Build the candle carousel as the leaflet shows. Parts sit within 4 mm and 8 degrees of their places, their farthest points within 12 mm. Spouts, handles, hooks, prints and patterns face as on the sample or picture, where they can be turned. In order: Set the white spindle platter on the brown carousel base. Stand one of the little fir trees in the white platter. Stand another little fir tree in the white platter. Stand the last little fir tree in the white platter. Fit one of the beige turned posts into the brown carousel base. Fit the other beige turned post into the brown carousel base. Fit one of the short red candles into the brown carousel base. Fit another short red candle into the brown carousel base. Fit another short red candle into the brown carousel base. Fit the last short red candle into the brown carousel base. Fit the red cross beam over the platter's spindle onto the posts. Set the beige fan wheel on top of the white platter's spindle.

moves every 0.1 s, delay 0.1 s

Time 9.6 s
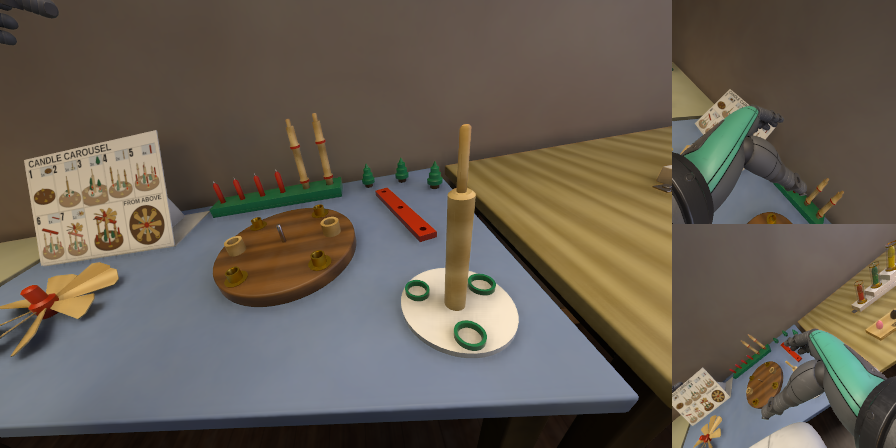C530 R532482262424535556562511578096t515488623i521606624m504606625r487607622l472604602e614523207 L426474327542531585583525450096t515512623i521394624m504394625r487393622l472396602e378536261 E526506

hold
Lm500502500
Li498500500m500519499r500511501l500502501
Li496500500m500544485r500542494l502524507
Li495500500m502555462r502563467l506554496
Lm502540456r503550448l507561468
Li498500500r502523457l504537454
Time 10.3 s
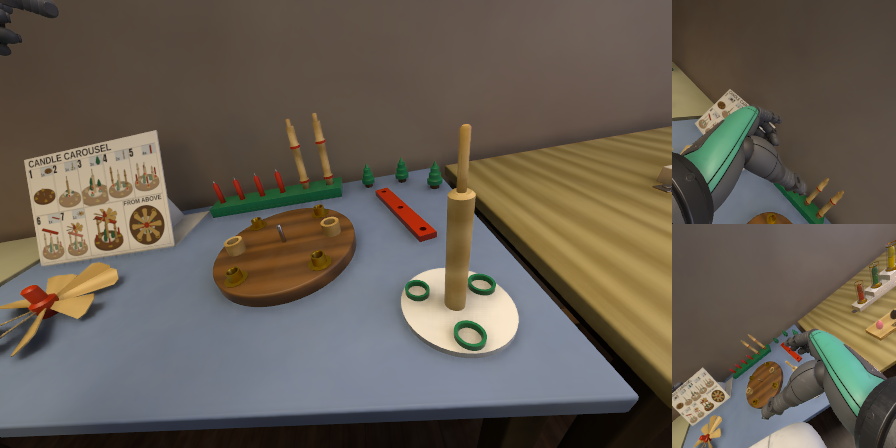C530 R532482262424535556562511578096t515488623i521606624m504606625r487607622l472604602e614523207 L426474327542531585583525450076t515512623i517395624m505448599r488450602l476438605e378536261 E526506

Ll502510464
Lm500501494l500500487
Lm500500495r500500498l501500498
R500498499 L500497499r500500498l500500498
R499493498e499494499 L499493498r500500498l500499497e499494498
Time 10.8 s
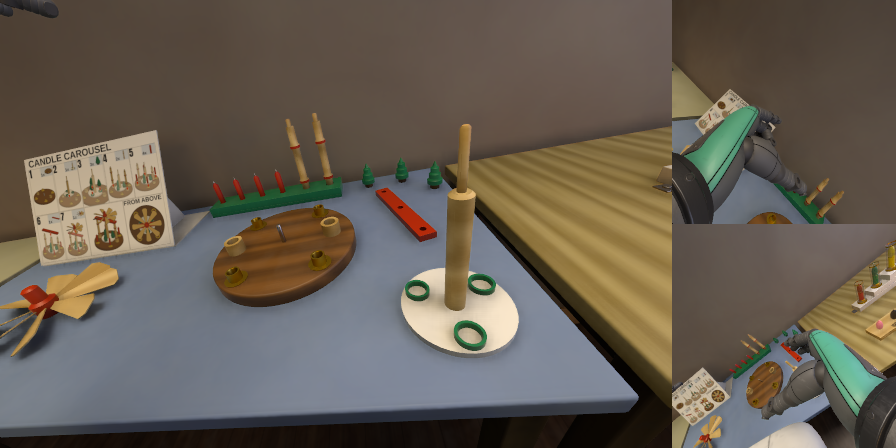C530 R532482262424535556562511578096t515488623i521606624m504606625r487607622l472604602e614523207 L426474327542531585583525450072t515512623i515395624m506456575r490461570l479462563e378536261 E526506

R499486497501500500500e498488496 L498486496501500500500r500500498e498488496
R498480496e498482492 L498480495e498482495
R499478496e498480490 L499477497r500499499e497476493
R499473498e496475490 L500472498r500499499e496470490
R500471499500500499500e496474491 L500471499500500500500e495465487
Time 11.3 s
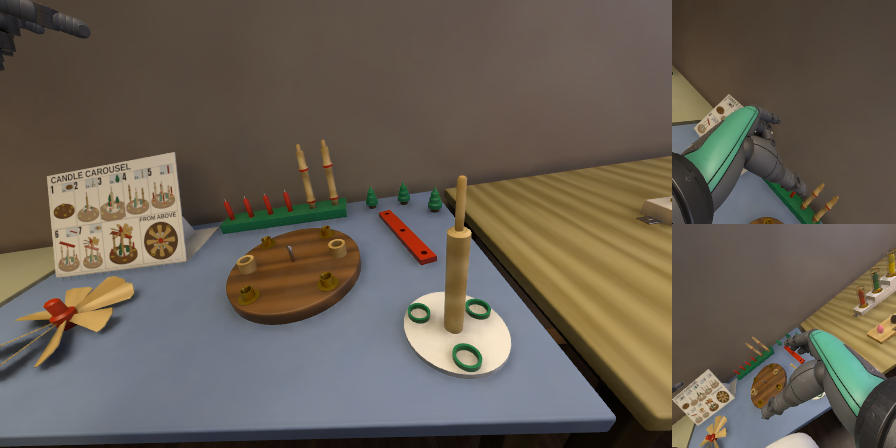C527 R534485265425534557563510577096t515488623i521606624m504606625r487607622l472604602e614527209 L428477331543530585582526450072t515512623i515394624m506456574r490460567l478461560e380540265 E526506

R500475500e497476490 L500475499e495470489
R500480500e498481490 L500480500e497477492
R500481500e498481489 L500481500e497478494
R500478500e497479490 L500478500e496474492
R500477499e497478489 L500477499e496472491
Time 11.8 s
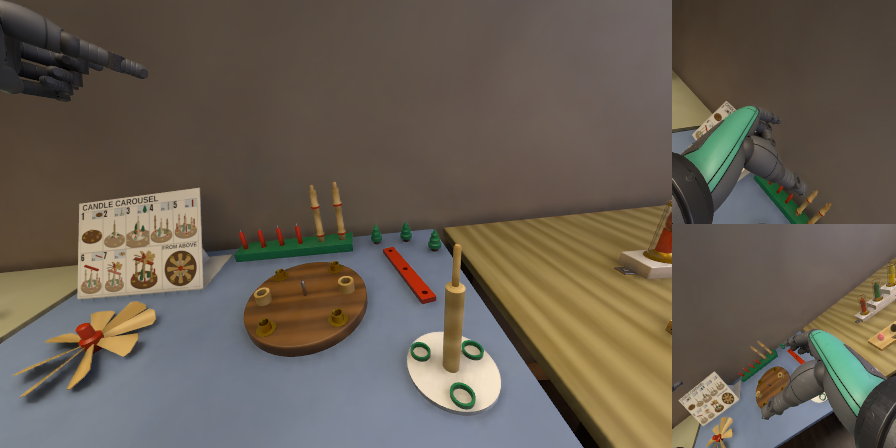C523 R538490273426535557564510577096t515488623i521606624m504606625r487607622l472604602e616533211 L433481340544530585582526449072t515512623i515394624m506456574r490460567l478461560e381542270 E526506

R500477500e497477488 L500476499e496470490
R500477500e497477488 L500476500e495470490
R501477500e497477489 L500478501e495470489
R501478500e497479490 L500479501e496471490
R500479501e497479491 L500479501e495470490
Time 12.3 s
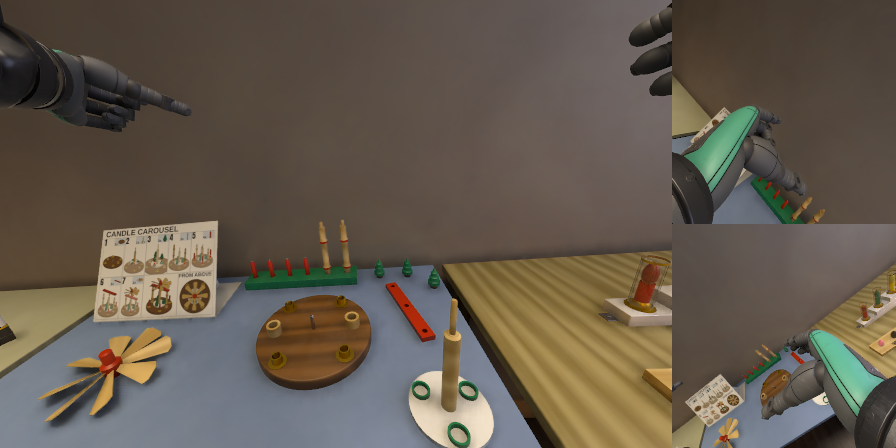C519 R542495281426535558564510576096t515488623i521606624m504606625r487607622l472604602e618538213 L438487349545530584581526448072t515512623i515394624m506456574r490460567l478461560e383544274 E526506

R500478501e497478491 L501477501e495469489
R500476501e497476491 L500475500e495465487
R501480500e497480492 L501481500e496470489
R501482501e497482494 L501482500e496472489
R500483501e497483494 L501483501e496473491
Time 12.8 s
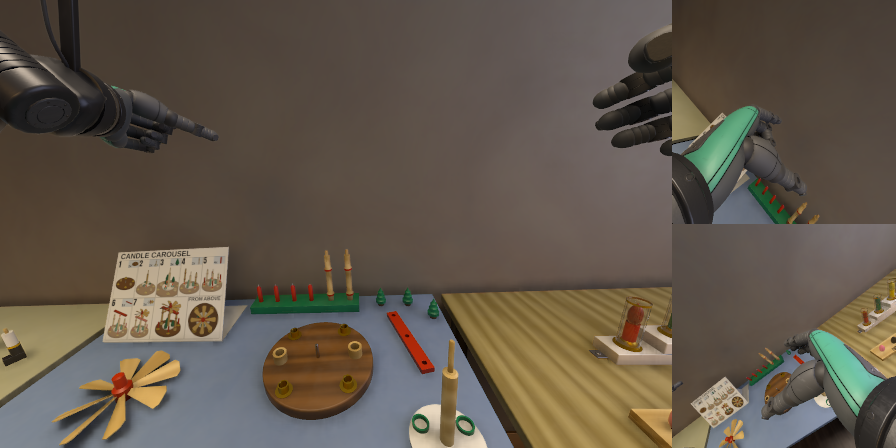C516 R546499288427535558565510576096t515488623i521606624m504606625r487607622l472604602e619542215 L442491357545530584581526447072t515512623i515394624m506456574r490460567l478461560e384543276 E526506

R500480501e497479493 L500480501e496468489
R500477500e497477493 L500477501e496464488
R501478501e497478494 L500478501499500500500e497464488
R501482501499500501500e497482496 L501482501e498471492
R501485502e498485496 L501485501e498477494
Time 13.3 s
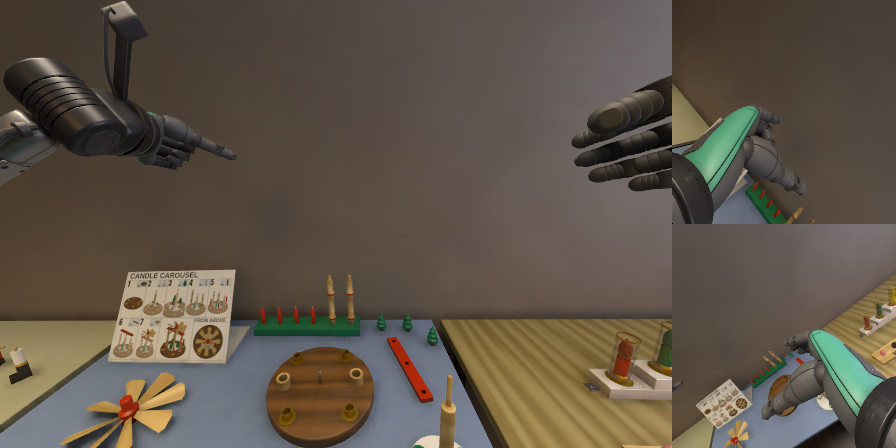C513 R549502295427535559565510575096t515488623i521606624m504606625r487607622l472604602e621545218 L445494364545530584581526447072t515512623i515394624m506456574r490460567l478461560e385539277 E526506

R501487502e498485494 L501488502e498481497
R501492501e499490495 L500492502e498488499
R500497500 L500497501e500495501
Le500500500
hold
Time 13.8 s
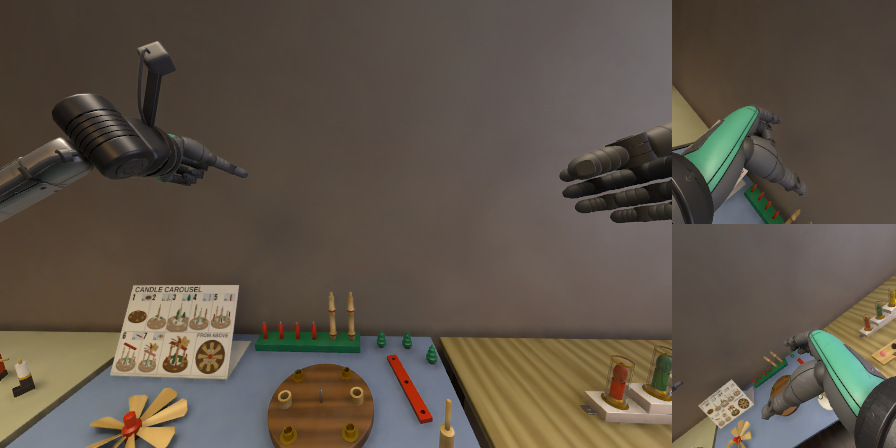C511 R551507299427535558565511575096t515488623i521606624m504606625r487607622l472604602e621548219 L448499368546530584581525447072t515512623i515394624m506456574r490460567l478461560e386540279 E526506

hold
L500498499
hold
E497510
E489535
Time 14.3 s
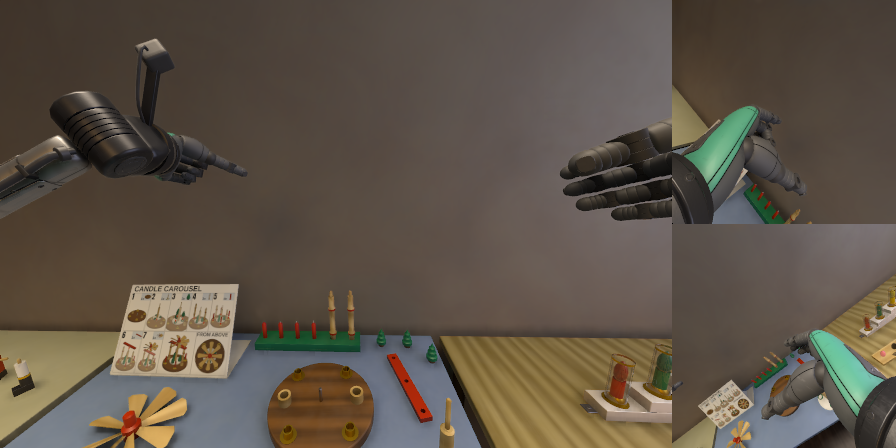C511 R551506298427535558565511575096t515488623i521606624m504606625r487607622l472604602e621547219 L448498368546530584581525447072t515512623i515394624m506456574r490460567l478461560e386540279 E526506

E478569
E469598
R500499500 E465613
E467606
E475580
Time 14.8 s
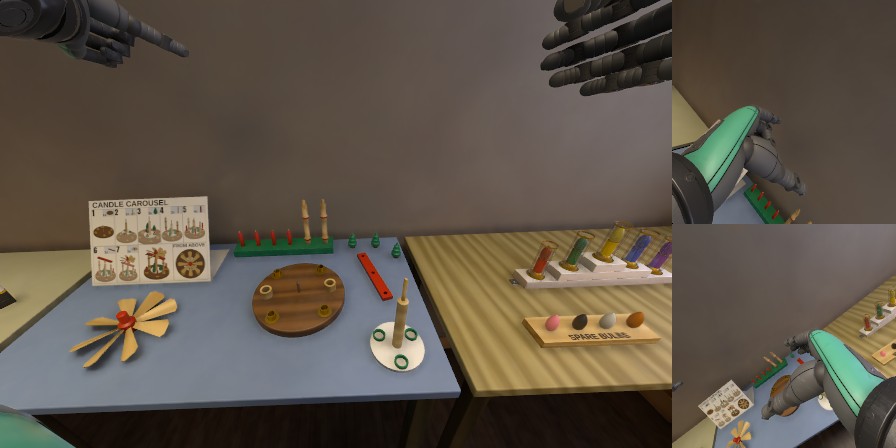C534 R542496303420535549555511583096t515488623i521606624m504606625r487607622l472604602e622537232 L431488360535530589587525457072t515512623i515394624m506456574r490460567l478461560e381529263 E519528

hold
hold
hold
hold
hold
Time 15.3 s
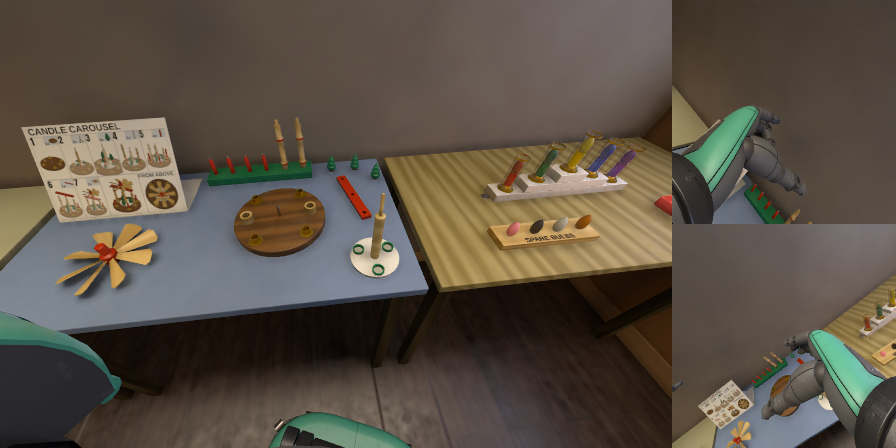C546 R537490307417535544550511586096t515488623i521606624m504606625r487607622l472604602e621532242 L422482356529530591589525463072t515512623i515394624m506456574r490460567l478461560e379524256 E515541

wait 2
L506506499498502500500t500495501i500505501
L512515498496504500500t500489502i500510502
L521526497493508501500t500489501i500512501
L527534496490512502500t500487500i500513500
L531538495489514502500t500490500i500511500
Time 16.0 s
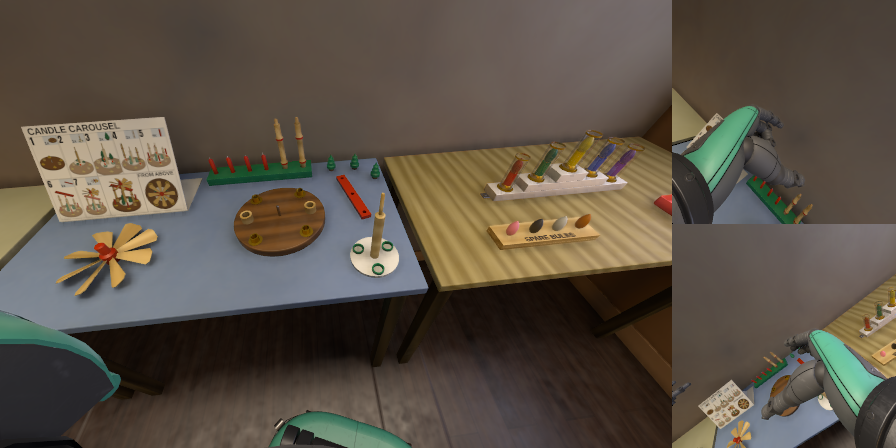C546 R537490307417535544550511586096t515488623i521606624m504606625r487607622l472604602e621532242 L428490355535537586586523455055t515501625i516407626m506456574r490460567l478461560e378527258 E515541

L532540495488515503500t500489500i500512500
L532540495488515503500t500488500i500512500e505521511
L533540495488515504500t500498500i500502500r500500499
L533540495489515505500t500488499i500511499m500500498r500500498l501500498
L533541495489515505500t500499500i500502500m501500500r500500499l501500500
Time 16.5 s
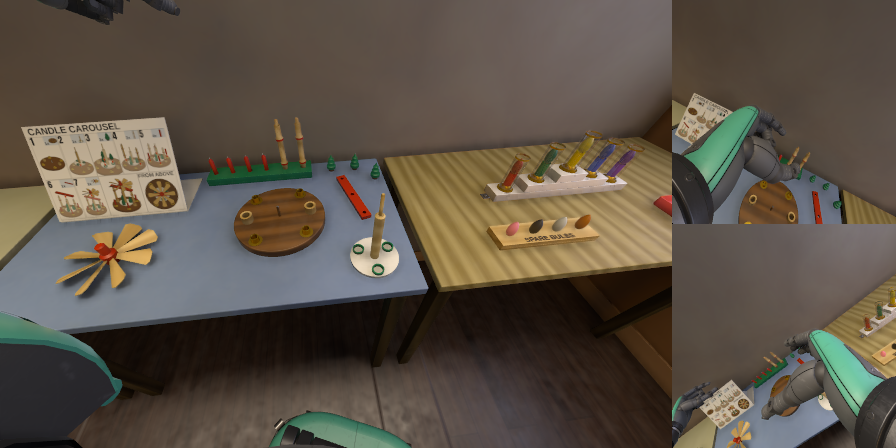C546 R537491307417535544550511586096t515488623i521606624m504606625r487607622l472604602e621532242 L445511352552555565570516431034t515487625i515421625m506456574r490460566l478461560e380541265 E515541

L533540496489515505500t500497500m500500501
L533540496489515506500t499500500r500500501e502498505
L533539496490515507500t500499500e507512515
L534540496491515507500e515523524
L534540497491515508500e517525525
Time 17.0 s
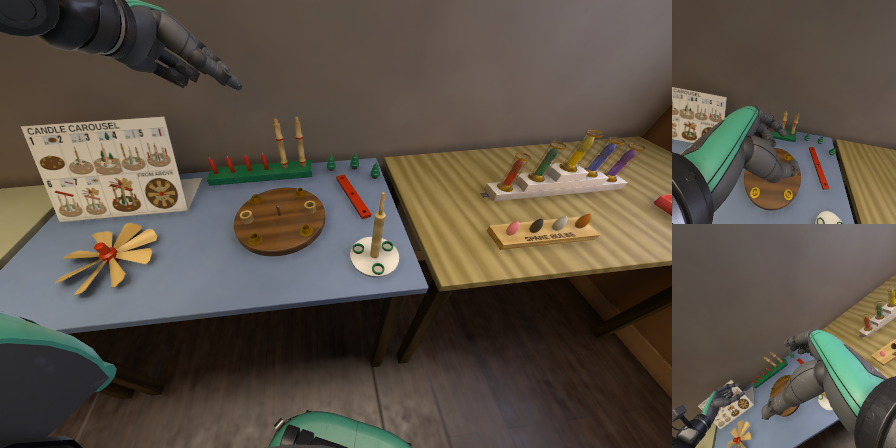C546 R537490307417535544550511586096t515488623i521606624m504606625r487607622l472604602e621532242 L462532349559570539549508413028t515483624i516424625m506456575r490460566l479461560e382543268 E515541

L534541496491514508500e518524524
L535541495492513508500
L535541495494511507500
L535542495
L535543494499502501500
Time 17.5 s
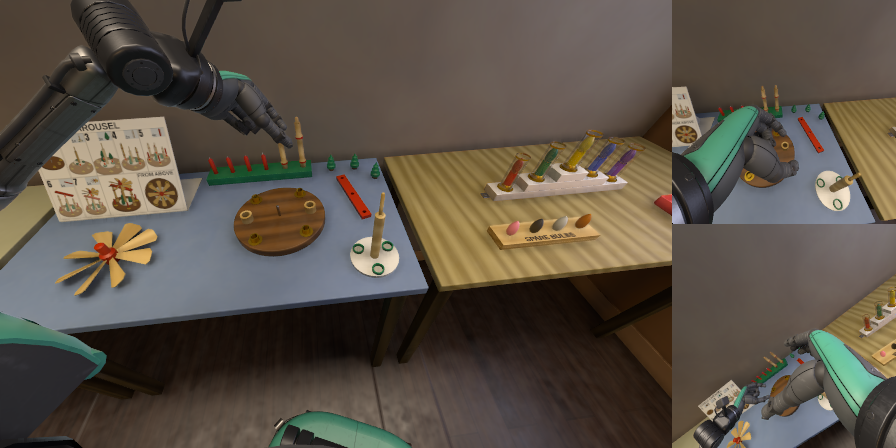C546 R537490307417535544550511586096t515488623i521606624m504606625r487607622l472604602e621532242 L479554346555582516527501404028t515483624i516424625m506456575r490460566l479461560e391555280 E515541

L535543492
L535543492
L534543493500500500500
L535543494
L535543495
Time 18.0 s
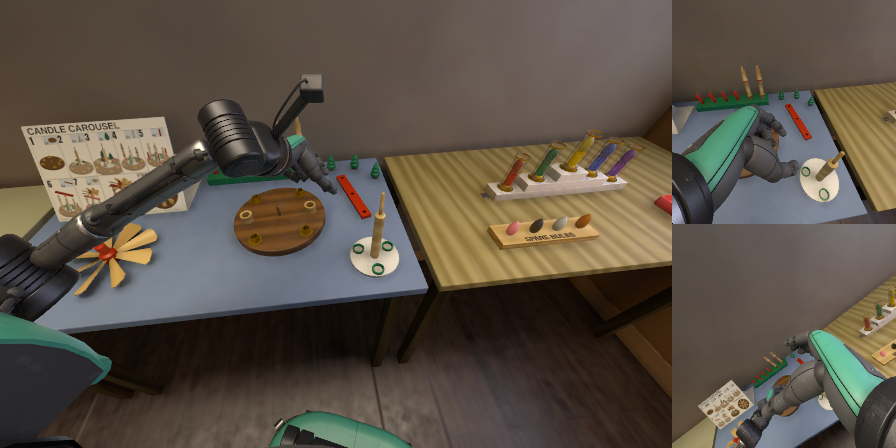C546 R537490307417535544550511586096t515488623i521606624m504606625r487607622l472604602e621532242 L497576342555582515527500404028t515483624i516424625m506456575r490460566l479461560e401568284 E515541

L534543495e524523503
L531540497e522520502
L527536499e521517501
L520528501
L513518502
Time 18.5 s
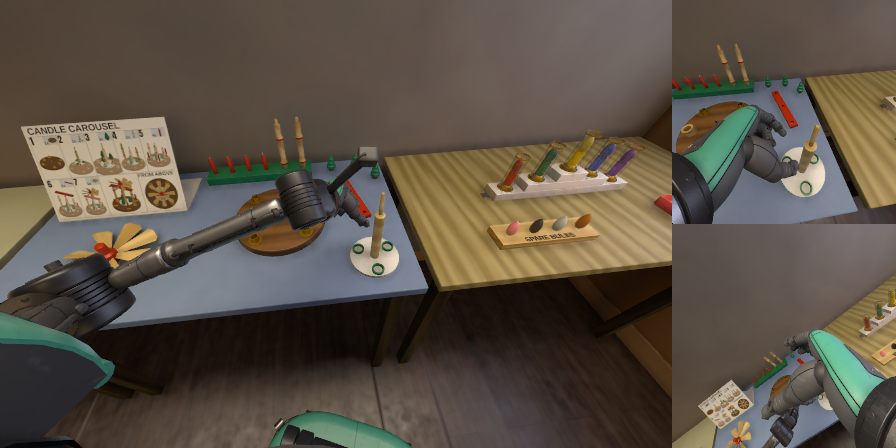C546 R537490307417535544550511586096t515488623i521606624m504606625r487607622l472604602e621532242 L513596341555582515527500404028t515483624i516424625m506456575r490460566l479461560e413580286 E515541

L506509502
hold
L500500500
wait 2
L506507501t500495500i499505500
L512515503
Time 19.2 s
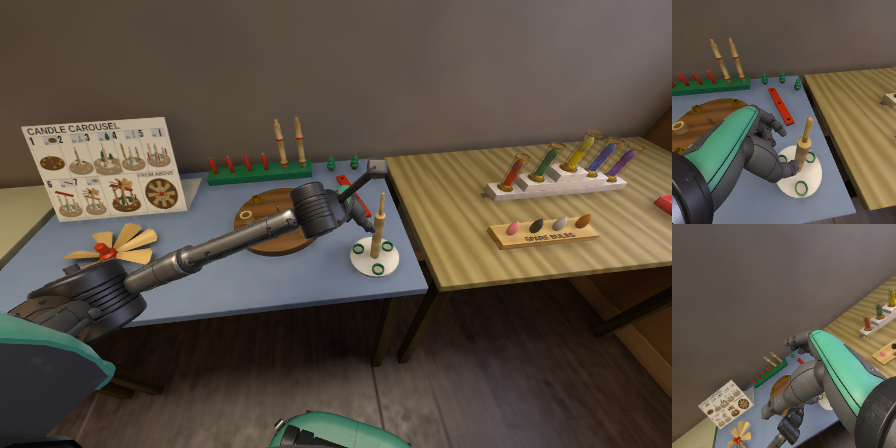C546 R537490307417535544550511586096t515488623i521606624m504606625r487607622l472604602e621532242 L515600342555582516527500404028t515483624i516424625m506456575r490460566l479461560e416582286 E515541

L515519504t500495500i500505500
L514518504t500495500i500506500
L511514502t500496500i500506500
L507510501t500496500i500506500
L503505501t500495500i500506500
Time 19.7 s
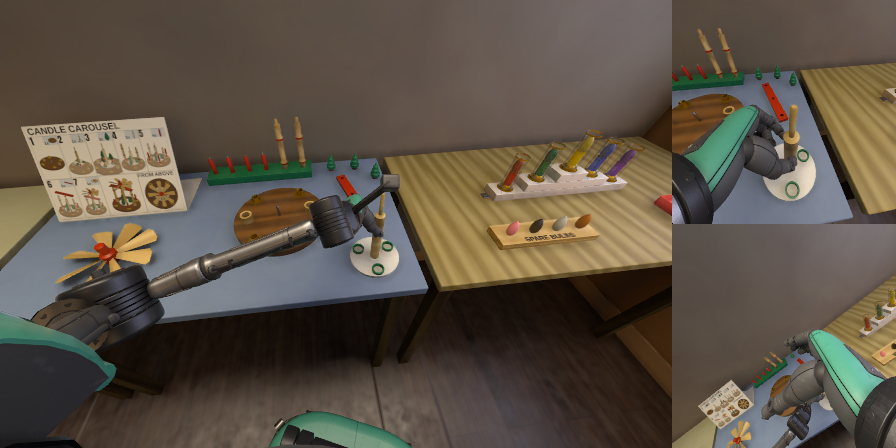C546 R537491307417535544550511586096t515488623i521606624m504606625r487607622l472604602e621532242 L522608343555582515527500404016t515475625i515432626m506457574r490460566l479461560e422586285 E515541

Lt500495500i500506500
Lt499498500i500506500
Lt500498499i500503499
Lt500491498i501509497m500500498r500500498l500500499
Lt502483495i503516494m500500497r500500497l500500497
Lt502478493i503519493
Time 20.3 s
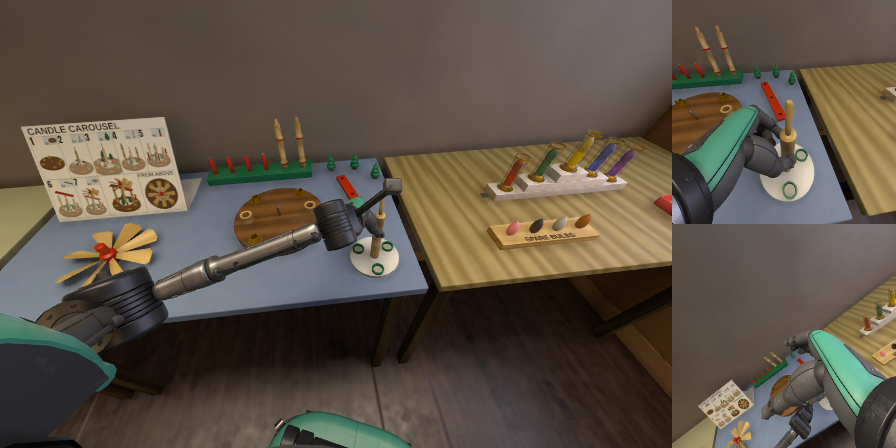C546 R537490307417535544550511586096t515488623i521606624m504606625r487607622l472604602e621532242 L522609344555582516527500404010t515472625i515438626m506456574r490460566l479461560e423586285 E515541

L500494500t502479493m500500497r500500497l501500497
L500484500i504520493m500500497r500500497
L496474502m500500497r500500497l501499498e497491508
L487468506500499499500m500500497r500500497l500500498e492487508
L474470513500498500500e482484504
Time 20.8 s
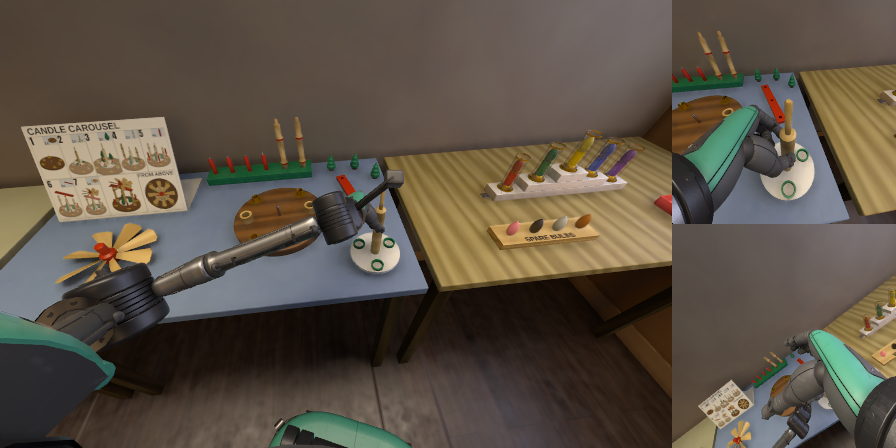C546 R537490307417535544550511586096t515488623i521606624m504606625r487607622l472604602e621532242 L522604344555582516527500404008t515470624i518438626m506456569r490460561l479460555e422585287 E515541

L461475520500498500500m500500497r500499497l500500498e473482499
L452481525500498500500e466480494
L449485526500498500500t504481494i500521492m500500497r500499498l500499498e464479491
L449486526500498500500
L449486526500497500500t505480494i502520492m500499498r500499499
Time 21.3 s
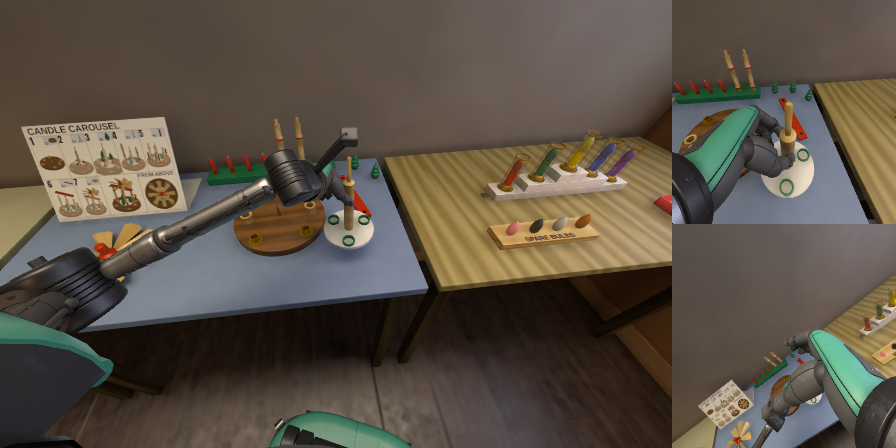C546 R537490307417535544550511586096t515488623i521606624m504606625r487607622l472604602e621532242 L503593354555582518530500405008t514470624i517438626m506456565r490459558l479460553e409576286 E515541

L448485527500497500500
L449485526500498500500m500499498r499499499l500499499
L448485527500498500500
L449486526500497500500e480477490
L450487526r500498499
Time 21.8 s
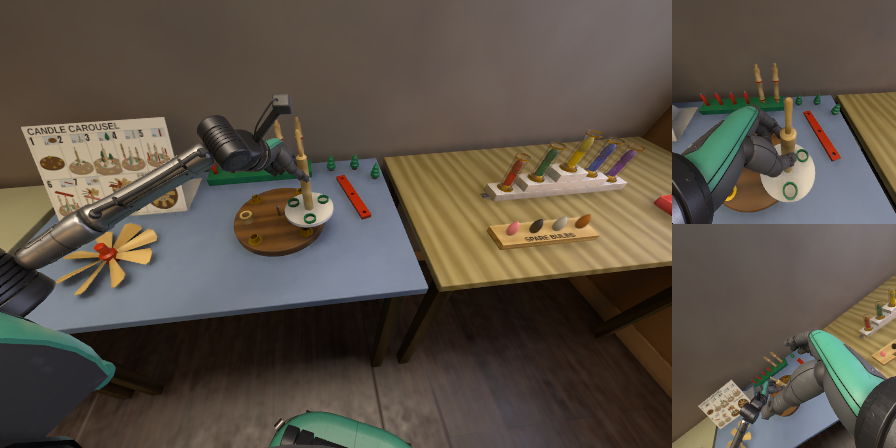C546 R537490307417535544550511586096t515488623i521606624m504606625r487607622l472604602e621532242 L477586367554582519534500406009t516470624i516439626m506455562r490458556l478458551e396565280 E515541

L453490525500498500500
L461499520501498500500
L475514512501498500500
L488523505500498500500
L496522502
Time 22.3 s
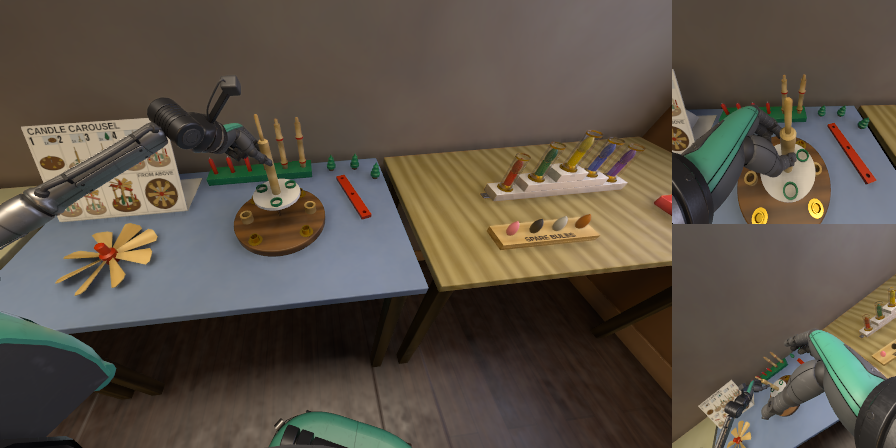C546 R537490307417535544550511586096t515488623i521606624m504606625r487607622l472604602e621532242 L456584378554582522537500407009t516470624i516439626m506455562r490457556l478458551e390559276 E515541

L499515500
L500508499
L500503499
hold
hold
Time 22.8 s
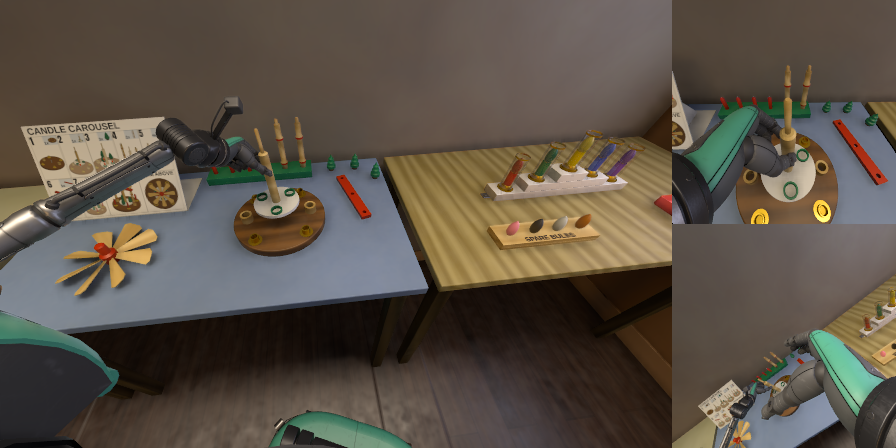C546 R537490307417535544550511586096t515488623i521606624m504606625r487607622l472604602e621532242 L455591379553582522538500408009t516470624i516439626m506455562r490457556l478458551e390560275 E515541

L500499500
hold
hold
hold
L500500500
L500503499501500501500
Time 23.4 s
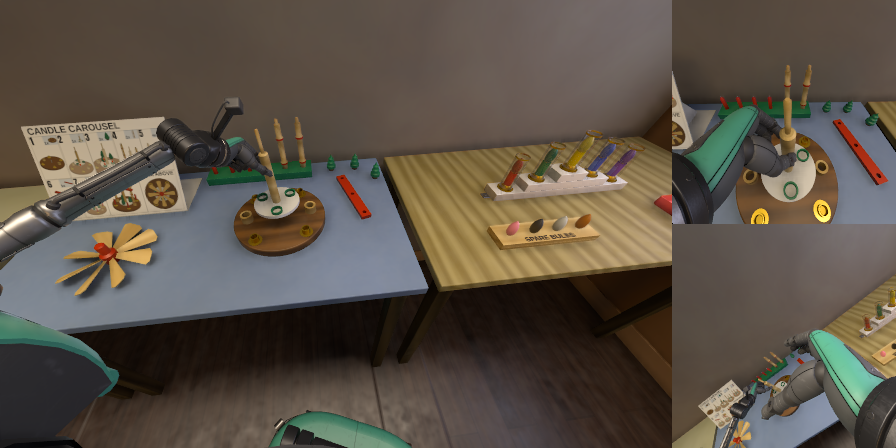C546 R537490307417535544550511586096t515488623i521606624m504606625r487607622l472604602e621532242 L455591379553582522538500408009t516470624i516439626m506455562r490457556l478458551e390560275 E515541

L501505499502499502500
L500506499501499502500
L500505499
L500505499
L500505500
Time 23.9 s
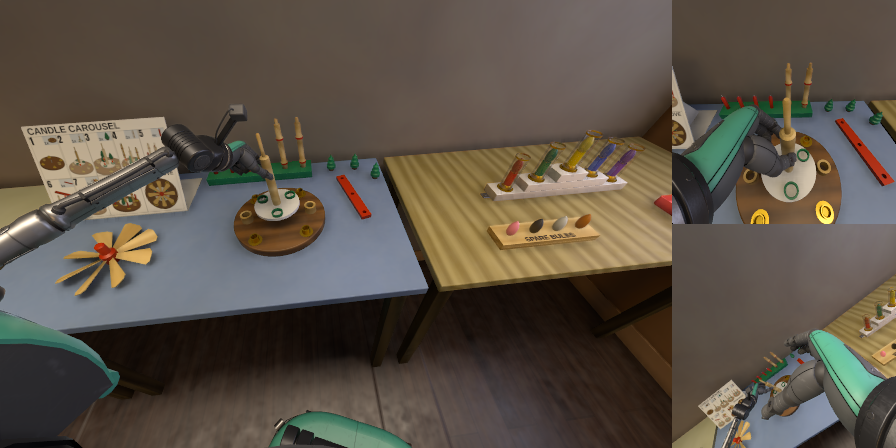C546 R537490307417535544550511586096t515488623i521606624m504606625r487607622l472604602e621532242 L455594378551583524539502408009t516470624i516439626m506455562r490457556l478458551e390561275 E515541

L500505500
L500505500
L500505499
L500505500
L500505500
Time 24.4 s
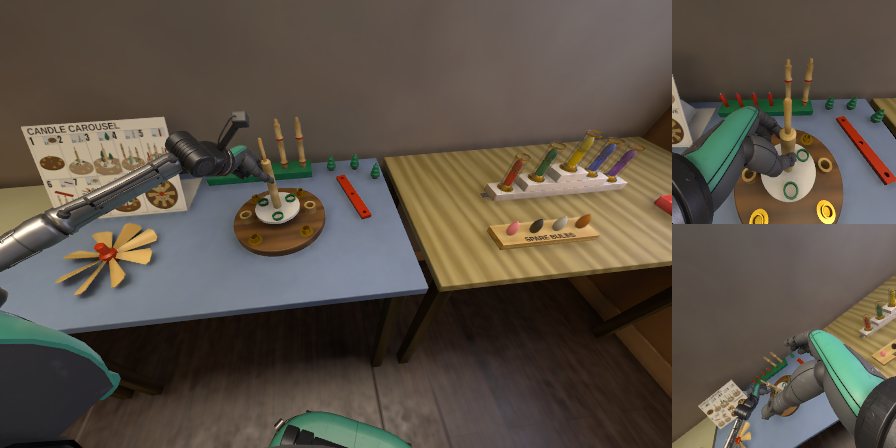C546 R537490307417535544550511586096t515488623i521606624m504606625r487607622l472604602e621532242 L455597378551583523539502408009t516470624i516439626m506455562r490457556l478458551e390562274 E515541

L500505500
L500506499
L500506499
L500505500
L500505500
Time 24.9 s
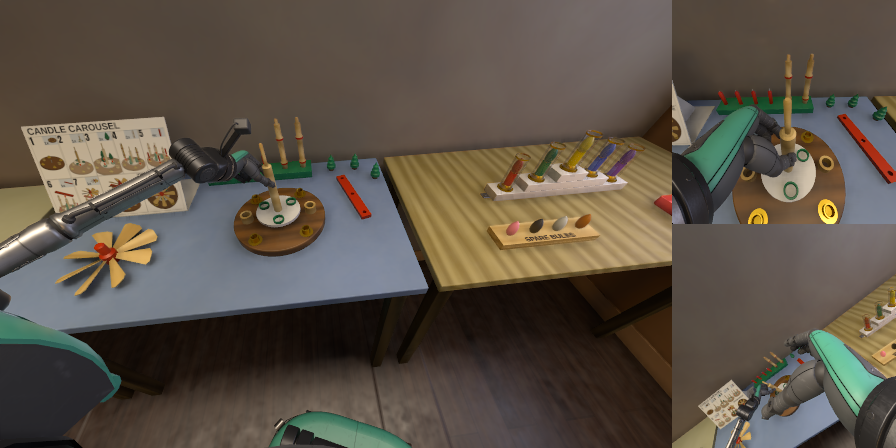C546 R537490307417535544550511586096t515488623i521606624m504606625r487607622l472604602e621532242 L455600378551583523539502408009t516470624i516439626m506455562r490457556l478458551e390563274 E515541

L500505500
L500505499
L500504499
L500499500
hold
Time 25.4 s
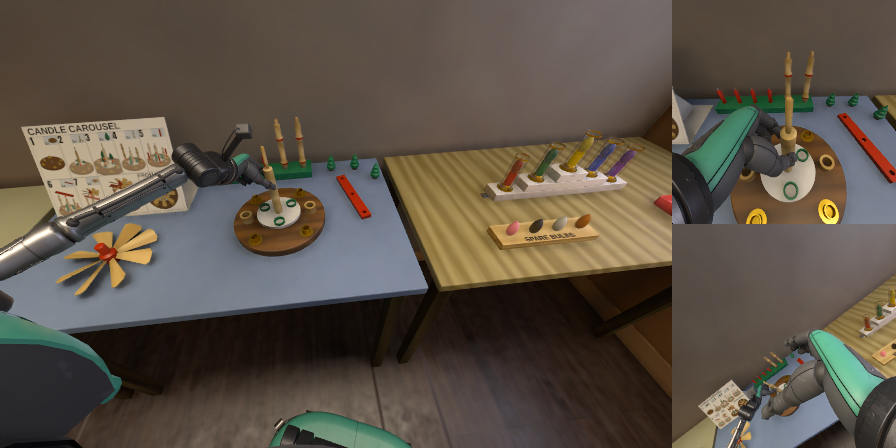C546 R537490307417534544550511586096t515488623i521606624m504606625r487607622l472604602e621532242 L455602379552582524539502408009t517471624i517439626m506455562r490457556l478458551e390564274 E515541

hold
hold
hold
hold
L500501499t501485496i501515495
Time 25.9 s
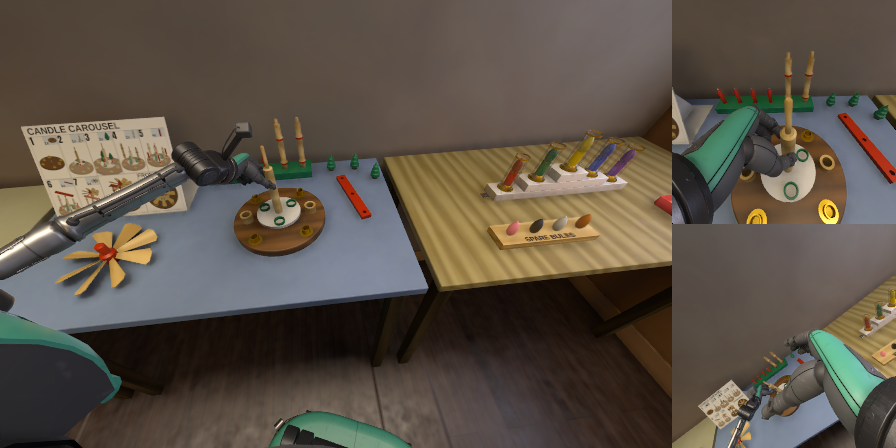C546 R537490307417535544550511586096t515488623i521606624m504606625r487607622l472604602e621532242 L455601379551583523539502408009t517471624i517439626m506455562r490457556l478458551e391564274 E515541

Lt500495499i500505499
Lt500501500i500499500
Lt500501500i501499500
Lt500502500i500498500
L499499500t500502500i500498500
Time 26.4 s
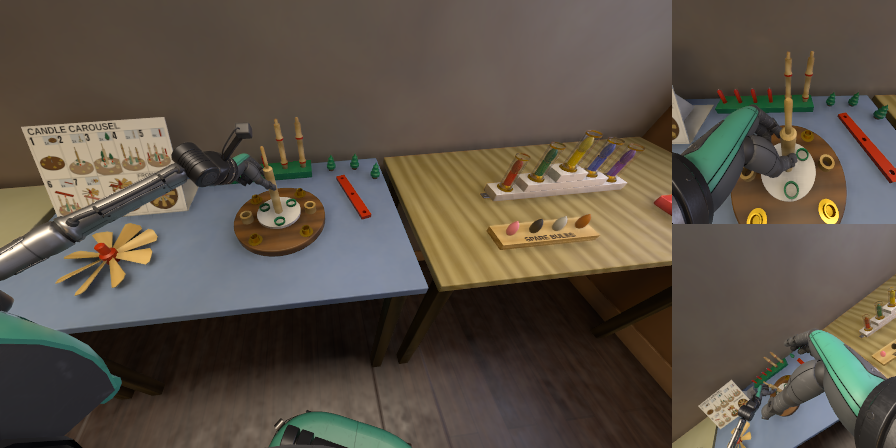C546 R537490307417535544550511586096t515488623i521606624m504606625r487607622l472604602e621532242 L455602378551583524539502408012t517473625i516437626m506455562r490457556l478458551e390564274 E515541

L496493498t500505500i500494500m500500502r500501501l500501501
L491485496t499509500i500489500m500501506r500501502
L487478494t498507500i499491500m500502507r500502506l501502505
L485476491500499500500t499499500i499500500m500502508r500501504l501501503
L491482481t499502500i499498500m500500506r500501506l501501505
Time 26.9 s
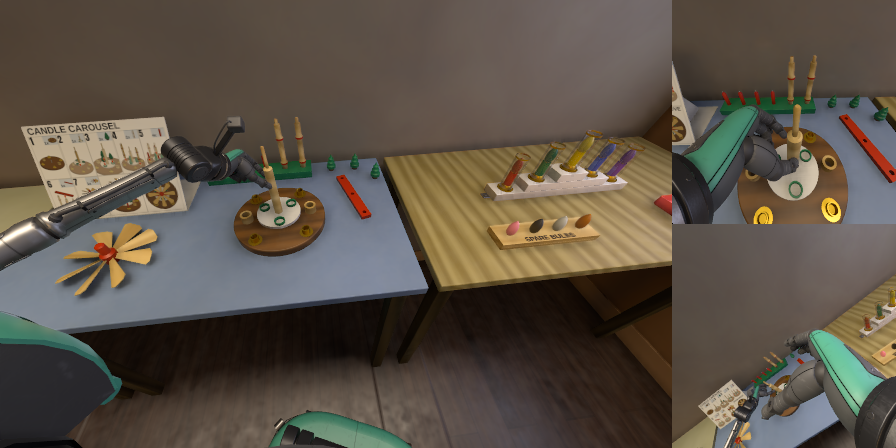C546 R537490307417535544550511586096t515488623i521606624m504606625r487607622l472604602e621532242 L452597377551583524539502408024t516480625i516427626m506456567r490458558l478460553e388560272 E515541

L500491471500499500500t500504500i500496500r500501505l500501504
L514504463499498500500
L526512461m500500501
L538518469499498499500r500500501l501500501
L546519482
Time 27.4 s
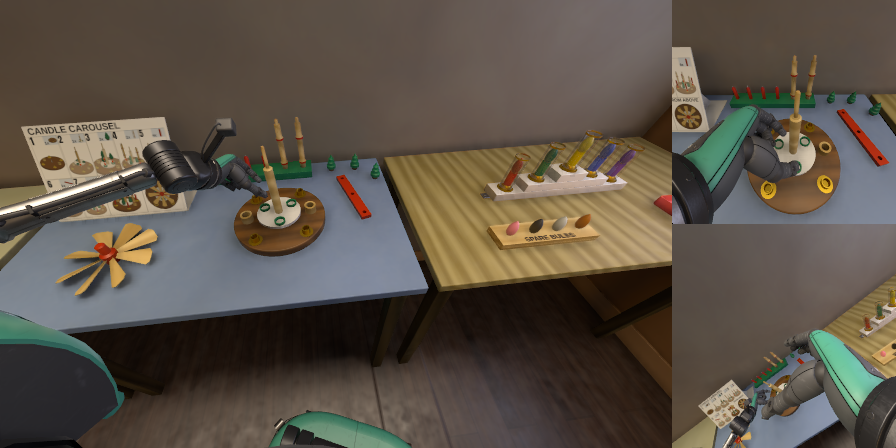C546 R537490307417535544550511586096t515488623i521606624m504606625r487607622l472604602e621532242 L455595363550583525542502409029t515484625i515423626m506456573r490460565l478461559e382550266 E515541

L551519493500498499500
L553518499500498500500e536551523
L553517503
L553516506500499500500
L549515508499498500500
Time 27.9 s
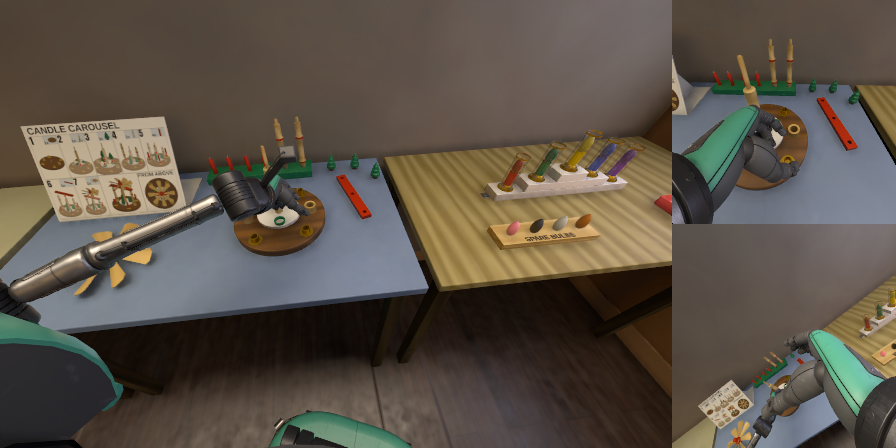C547 R537490307417535544550511586096t515488623i521606624m504606625r487607622l472604602e621532242 L479604359550582526545501411030t515484625i515423626m506456574r490460566l479461559e396573275 E515541

L543513509
L532509508500499500500
L521506506
L510502503
hold
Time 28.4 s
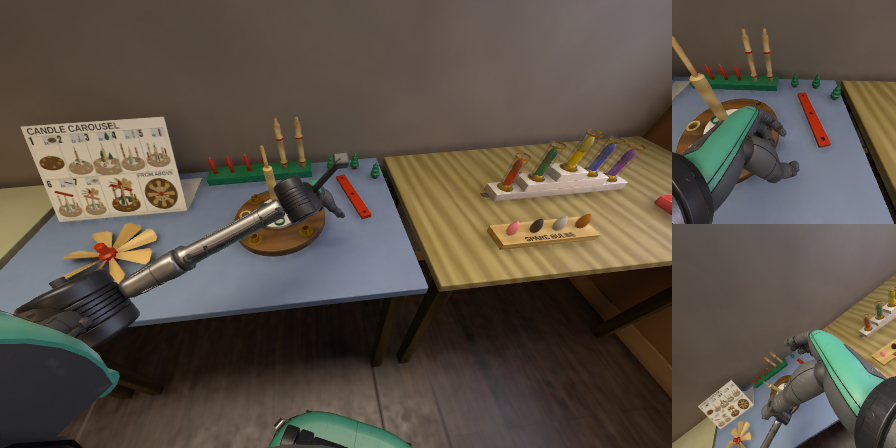C547 R537490307417535544550511586096t515488623i521606624m504606625r487607622l472604602e621532242 L499610363550583527546500411030t515484625i515423626m506456574r490460566l479461559e414584282 E515541

hold
hold
hold
B502503497
B508512487
B516525473
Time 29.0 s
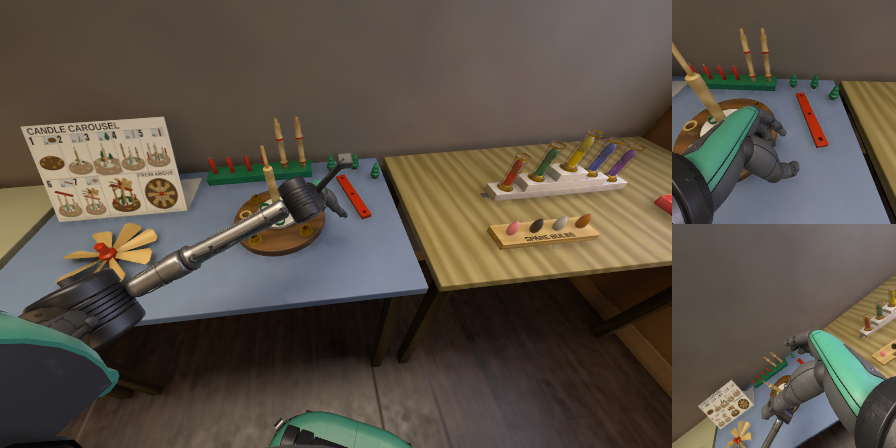C546 R537490307417534544550511586096t515488623i521606624m504606625r487607622l472604602e621532242 L499610363550582527546501411030t515484625i515423626m506456574r490460566l479461559e415585283 E515541

B525538459
B531546450
B535551445
B535551444
B533547447
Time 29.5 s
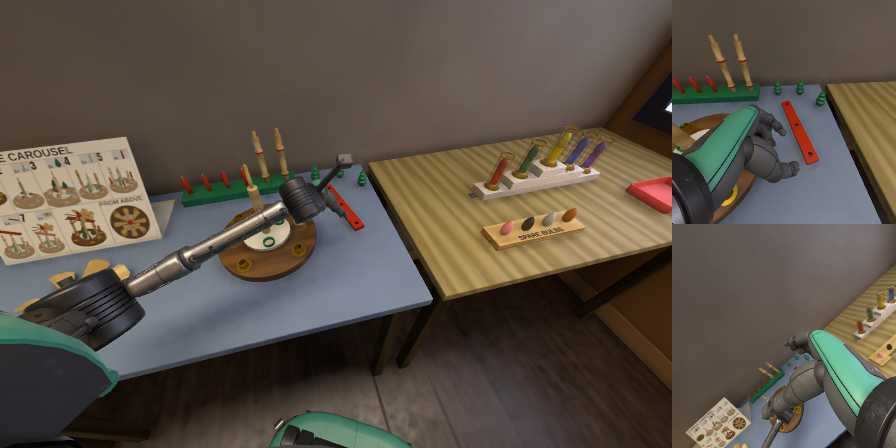C547 R537490307417535544550511586096t515488623i521606624m504606625r487607622l472604602e621532242 L500610363550582527546500411030t515484625i515423626m506456574r490460566l479461559e416585283 E515541

B528539456
B520529468
B510516482
hold
hold
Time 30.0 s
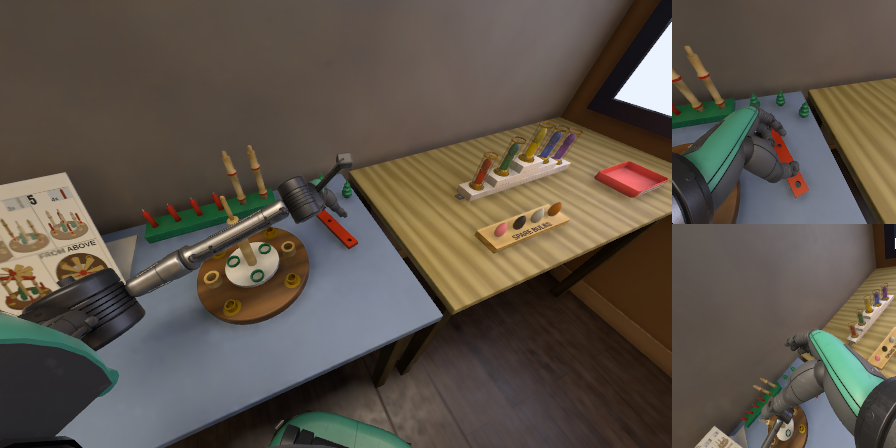C547 R537490307417535543550511586096t515488623i521606624m504606625r487607622l472604602e622531240 L500610362550582526546500411030t515484625i515423626m506456574r490460566l479461559e416584281 E515541

hold
hold
hold
hold
hold
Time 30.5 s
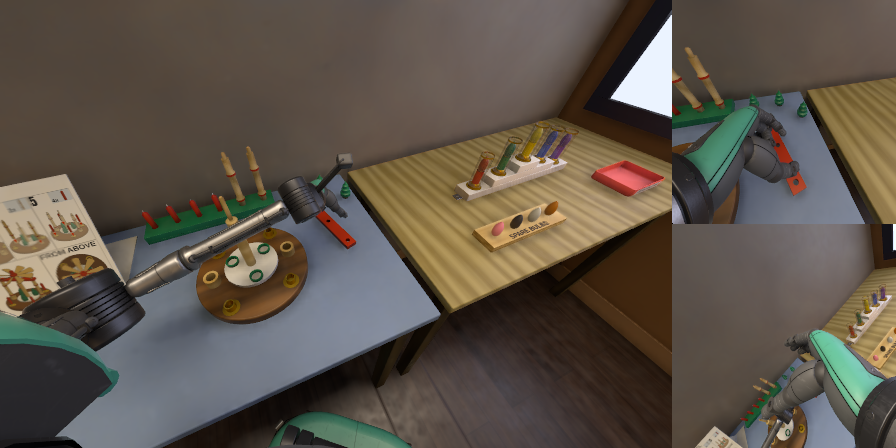C546 R537490307417535544550511586096t515488623i521606624m504606625r487607622l472604602e621532242 L499610363550582527546501411030t515484625i515423626m506456574r490460566l479461559e415585283 E515541

hold
hold
hold
L498501511500499500500
L497502523500497499500
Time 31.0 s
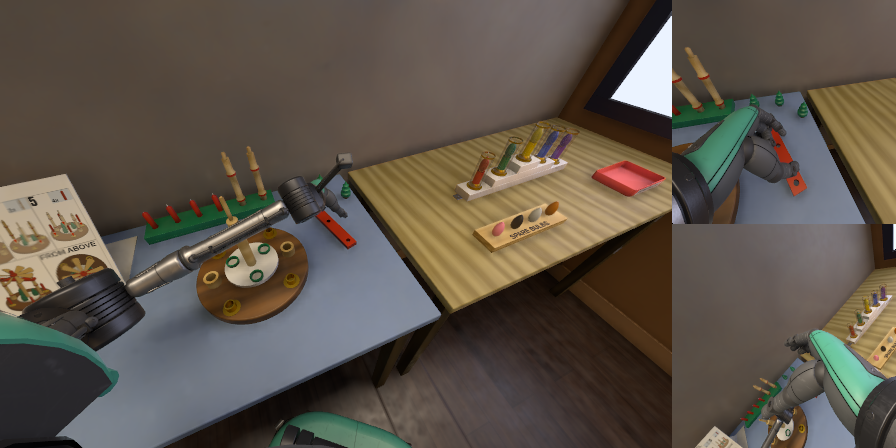C546 R537490307417534544550511586096t515488623i521606624m504606625r487607622l472604602e621532242 L499610363550582527546501411030t515484625i515423626m506456574r490460566l479461559e415585283 E515541

L496503538501494499500
L495504549501493499500
L494504556501492499500e528494520
L494505557501491498500e530492521
L500511548502492499500e533494517
